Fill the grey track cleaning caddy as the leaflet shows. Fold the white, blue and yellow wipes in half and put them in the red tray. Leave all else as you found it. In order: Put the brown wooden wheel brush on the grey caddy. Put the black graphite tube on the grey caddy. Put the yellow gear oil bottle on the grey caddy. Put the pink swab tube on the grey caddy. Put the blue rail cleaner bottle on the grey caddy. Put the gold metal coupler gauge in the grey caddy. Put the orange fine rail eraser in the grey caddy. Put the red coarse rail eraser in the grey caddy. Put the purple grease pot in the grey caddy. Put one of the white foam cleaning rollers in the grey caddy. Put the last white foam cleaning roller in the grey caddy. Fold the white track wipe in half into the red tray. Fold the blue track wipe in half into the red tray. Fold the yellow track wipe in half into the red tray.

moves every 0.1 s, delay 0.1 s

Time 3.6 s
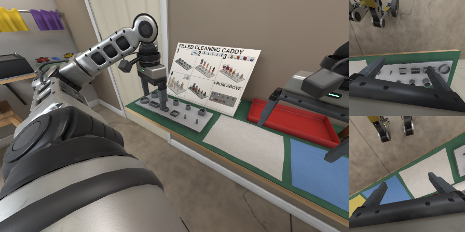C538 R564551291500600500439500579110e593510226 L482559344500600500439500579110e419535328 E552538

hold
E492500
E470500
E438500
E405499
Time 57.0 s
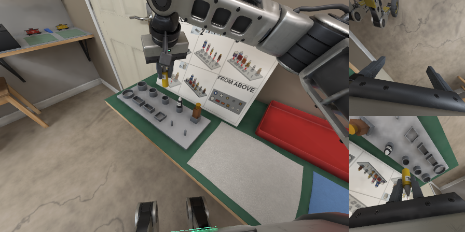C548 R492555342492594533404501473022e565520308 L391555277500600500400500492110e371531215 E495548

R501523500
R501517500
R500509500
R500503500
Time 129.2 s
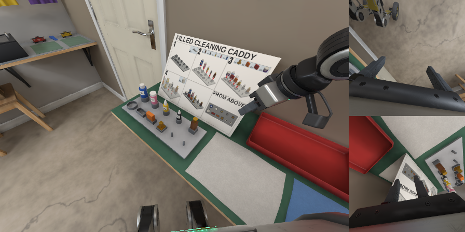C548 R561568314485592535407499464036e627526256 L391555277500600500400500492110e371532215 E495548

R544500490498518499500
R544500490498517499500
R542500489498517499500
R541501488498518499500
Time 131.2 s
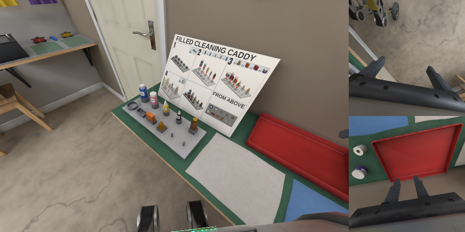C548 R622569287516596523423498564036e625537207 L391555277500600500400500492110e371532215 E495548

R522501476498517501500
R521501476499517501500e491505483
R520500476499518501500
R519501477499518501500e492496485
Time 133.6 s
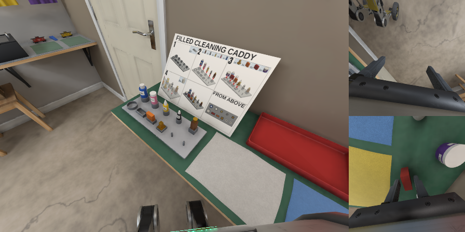C548 R663596230517599495527500596036e606534180 L391555277500600500400500492110e371532215 E495548

hold
hold
R500500500500500500495
hold
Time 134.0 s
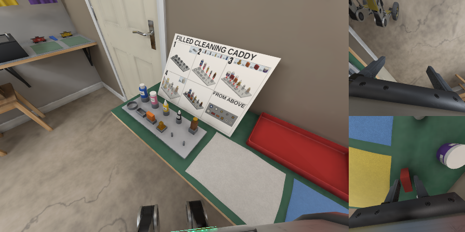C548 R663597230517598495527500596031e606534180 L391555277500600500400500492110e371532215 E495548

R500500500500500500495
hold
R500500500500500500495
hold
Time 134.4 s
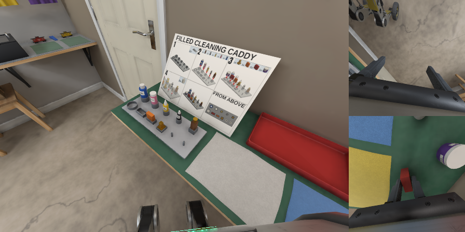C548 R663597230517598495527500596021e606534180 L391555277500600500400500492110e371532215 E495548

R500500500500500500495
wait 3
R500500500500500500495
hold
hold
R500490500
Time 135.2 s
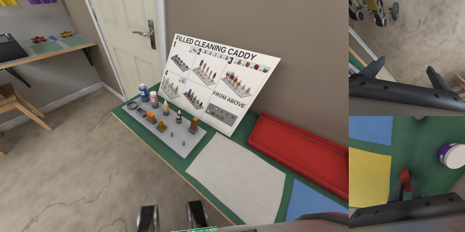C548 R663597230517598495527500596019e606534180 L391555277500600500400500492110e371532215 E495548

R500480500
R500471500
R499466502
R495464508500498500500
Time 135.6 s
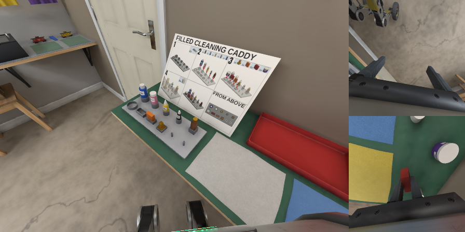C548 R663586231517598496527500596019e606530180 L391555277500600500400500492110e371532215 E495548

R489466516500494500500
R483474526500489500500e506494506
R478481534500485500500
R474485539500483500500
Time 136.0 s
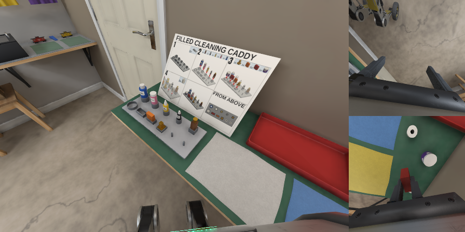C548 R658575239517598497516500599019e607526181 L391555277500600500400500492110e371532216 E495548

R472486541500483501500
R471489541500483501500
R471492540500484500500e516500519
R475495533500484500500e514502518
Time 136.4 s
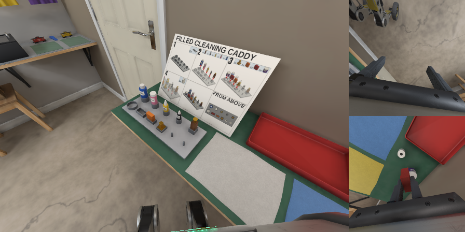C548 R646569256517599501490500600019e612524187 L391555277500600500400500492110e371532215 E495548

R479496527500483500500e511503514
R481497525501482500500
R481498525501482500500
R480499526500482500500
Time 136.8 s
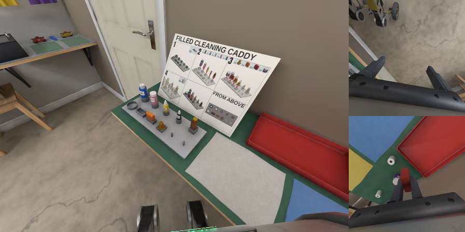C548 R637568268517598506465500594019e618525193 L391555277500600500400500492110e371532215 E495548

R478499527500482500500
R477499528500482501500
R476500528500482501500
R475500528500482500500
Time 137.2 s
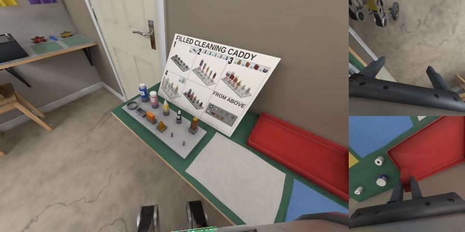C548 R627567280514599510441500581019e622525202 L391555277500600500400500492110e371532215 E495548

R473500527500482500500e511504529
R471500526500482500500
R470500525501482500500
R469499523501482500500
